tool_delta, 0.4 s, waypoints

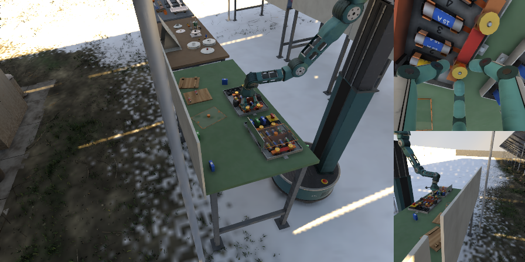R 255 984 1238, 3 99 -12, 20 -12 -97, 36, tips 0 -26 152, 23 13 152, -23 13 153. Base. Camera 1890, -6 69 72, 100 9 0

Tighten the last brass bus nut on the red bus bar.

R500501502500500500501t500500500i499500500m500500500 B500500500
